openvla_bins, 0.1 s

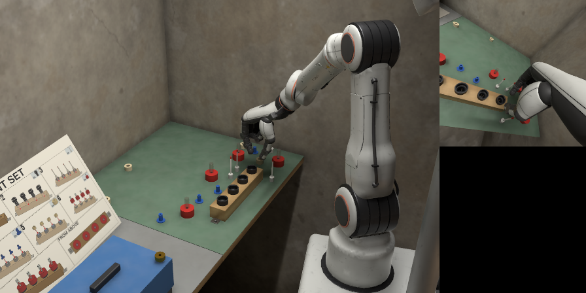R 117 16 1681, -1 86 51, -73 -36 58, 13, tips 21 42 176, 22 90 177, 9 62 105, -14 58 94, -30 56 84. Base. Camera 959, -1 -87 -49

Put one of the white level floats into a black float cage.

142 125 127 129 127 130 16 128 127 128 128 130 128 128 128 128 128 128 128 128 128 128 128 128 128
